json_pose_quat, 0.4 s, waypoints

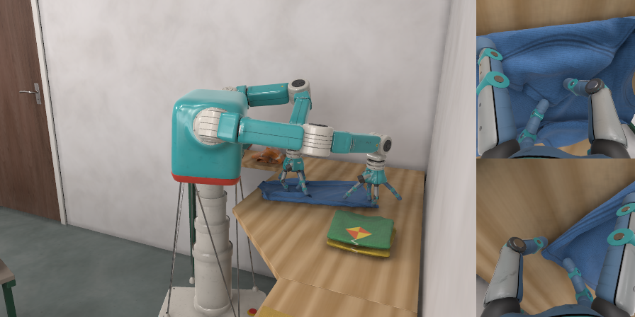R 596 -150 29, 0 4 -100, 0 100 4, 35, tips 0 -24 123, 97 0 108, 0 24 123, -96 0 108. L 324 -40 31, 0 0 -100, -88 -48 0, 34, tips 0 24 123, 92 0 112, 0 -23 123, -97 0 108. Base. Camera 197 -1480 564, -6 96 -28, 100 6 0
{"right": {"position": [0.596, -0.150, 0.029], "rotation": [0.000, 0.001, 1.000, 0.020], "gripper": 0.035, "thumb": [0.000, -0.024, 0.123], "index": [0.097, 0.000, 0.108], "middle": [0.000, 0.024, 0.123], "ring": [-0.096, 0.000, 0.108]}, "left": {"position": [0.324, -0.040, 0.031], "rotation": [0.002, 0.859, -0.512, 0.001], "gripper": 0.034, "thumb": [0.000, 0.024, 0.123], "index": [0.092, 0.000, 0.112], "middle": [0.000, -0.023, 0.123], "ring": [-0.097, 0.000, 0.108]}, "base": [0.000, 0.000, 0.000]}

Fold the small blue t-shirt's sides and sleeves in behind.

{"right": {"position": [0.596, -0.150, 0.011], "rotation": [0.001, 0.001, 1.000, 0.019], "middle": [0.000, 0.023, 0.123]}, "left": {"position": [0.324, -0.040, 0.015], "rotation": [0.002, 0.859, -0.511, 0.001], "index": [0.096, 0.000, 0.109], "ring": [-0.098, 0.000, 0.108]}}
